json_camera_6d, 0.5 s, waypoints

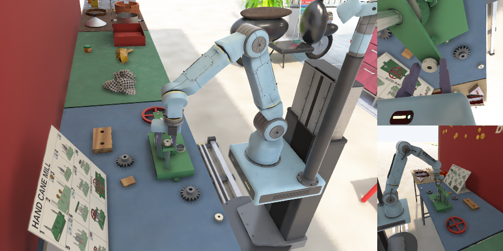R -60 61 1110, -6 83 56, 100 6 2, 41. Base. Camera 1650, 5 -82 -57
{"arm": {"position": [-0.060, 0.061, 1.110], "rotation": [0.015, -0.561, 0.828, 0.998, 0.056, 0.020], "gripper": 0.041}, "base": [0.000, 0.000, 0.000]}

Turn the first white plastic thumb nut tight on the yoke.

{"arm": {"position": [-0.066, 0.053, 1.122], "rotation": [-0.748, -0.408, 0.523, 0.661, -0.394, 0.638], "gripper": 0.032}, "base": [0.000, 0.000, 0.000]}
